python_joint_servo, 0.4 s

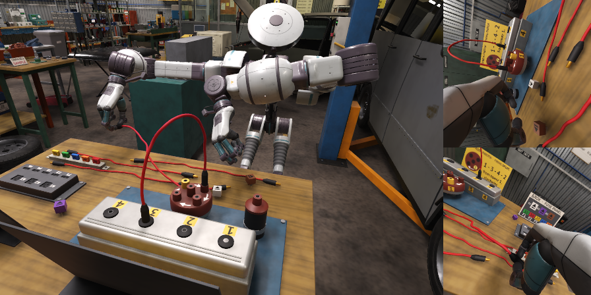R joints 121 86 -72 111 77 -70 32, 690 -509 125, 0 4 -100, 100 -8 0, 3, tips 25 41 134, 27 72 135, 9 56 79. L joints 146 15 -106 107 63 -105 68, 726 -10 108, 5 64 -76, -100 8 1, 14, tips 24 -34 133, 26 -82 136, 9 -54 93. Torso joints 278. Base. Camera 1450 140 536, -85 -25 -47, -29 96 2
right.servo_j([2.115, 1.495, -1.256, 1.942, 1.346, -1.215, 0.565])
right.gripper.move(0.003)
right.move_thumb(0.025, 0.041, 0.134)
right.move_index(0.027, 0.072, 0.135)
right.move_middle(0.009, 0.056, 0.079)
left.servo_j([2.556, 0.257, -1.850, 1.862, 1.104, -1.827, 1.195])
left.gripper.move(0.014)
left.move_thumb(0.024, -0.034, 0.133)
left.move_index(0.026, -0.082, 0.136)
left.move_middle(0.009, -0.054, 0.093)
torso.move(0.278)
base.move(0.000, 0.000, 0.000)

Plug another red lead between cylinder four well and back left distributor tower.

right.servo_j([2.136, 1.501, -1.225, 1.997, 1.355, -1.307, 0.615])
right.gripper.move(0.000)
right.move_thumb(0.026, 0.049, 0.131)
right.move_index(0.029, 0.063, 0.130)
left.servo_j([2.546, 0.236, -1.847, 1.840, 1.101, -1.827, 1.195])
left.move_thumb(0.024, -0.033, 0.133)
left.move_middle(0.009, -0.054, 0.092)
